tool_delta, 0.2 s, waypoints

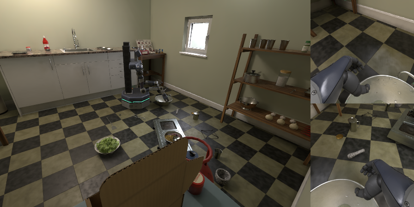R 236 1058 2328, 30 85 44, 40 31 -86, 49, tips 15 15 124, 21 79 125, 4 79 125, -12 80 122, -28 82 109. L 142 1056 2661, 49 85 -22, 11 -31 -95, 50, tips 15 -15 124, 21 -79 125, 4 -80 125, -12 -80 122, -28 -82 109. Base. Camera 1241, 1 44 90, 100 -3 0

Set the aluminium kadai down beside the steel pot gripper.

R489506529501500498501t500500500i500500500m500500500r500500500l500499499 L483499527501501498499t500500500i500500500m500500499l500501499 B500500500
